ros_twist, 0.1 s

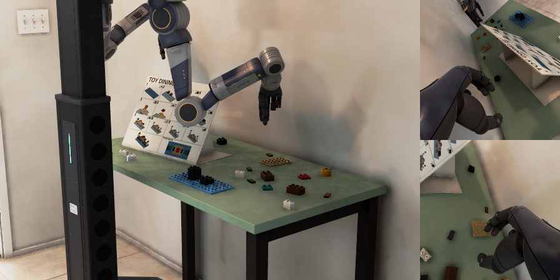R 342 -379 950, 0 0 -100, 71 70 0, 41, tips 15 19 124, 24 74 125, 6 75 125, -10 40 66, -21 39 59. L 473 291 1089, -1 0 -100, 8 100 0, 42, tips 15 -18 124, 23 -76 125, 6 -76 125, -10 -40 66, -21 -39 60. Base. Camera -1221 -1821 1413, 65 72 -24, 74 -68 -1

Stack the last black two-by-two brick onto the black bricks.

right_twist: {linear: {x: 0.000, y: 0.000, z: 0.000}, angular: {x: 0.00, y: 0.00, z: 0.00}}
right_gripper: {position: 0.040}
right_thumb: {thumb_x: 0.000, thumb_y: 0.000, thumb_z: 0.000}
right_index: {index_x: 0.000, index_y: 0.000, index_z: 0.000}
right_middle: {middle_x: 0.000, middle_y: 0.000, middle_z: 0.000}
right_ring: {ring_x: 0.000, ring_y: 0.000, ring_z: 0.000}
right_little: {little_x: 0.000, little_y: 0.000, little_z: 0.000}
left_twist: {linear: {x: 0.000, y: 0.000, z: 0.000}, angular: {x: 0.00, y: 0.00, z: 0.00}}
left_gripper: {position: 0.043}
left_thumb: {thumb_x: 0.000, thumb_y: 0.000, thumb_z: 0.000}
left_index: {index_x: 0.000, index_y: 0.000, index_z: 0.000}
left_middle: {middle_x: 0.000, middle_y: 0.000, middle_z: 0.000}
left_ring: {ring_x: 0.000, ring_y: 0.000, ring_z: 0.000}
left_little: {little_x: 0.000, little_y: 0.000, little_z: 0.000}
cmd_vel: {linear: {x: 0.107, y: 0.067}, angular: {z: -0.19}}
